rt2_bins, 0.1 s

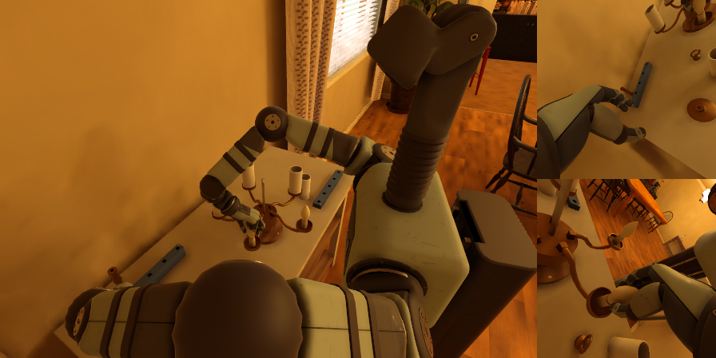R 419 -150 962, -1 0 -100, -97 -26 1, 27, tips 13 19 104, 20 58 105, 5 59 105, -8 36 47. L 524 241 1090, -1 1 -100, -71 71 2, 42, tips 13 -12 104, 20 -66 106, 5 -67 106, -8 -34 55. Base. Camera 177 440 1642, 23 -77 -60, -96 -27 -2

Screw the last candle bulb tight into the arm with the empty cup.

0 128 128 128 130 127 162 164 128 127 128 128 129 128 128 128 128 128 128 128 128 128 128 128 128 128 122 128 128 128 128 128 128 128 128 128 128 128 128 128 128 128
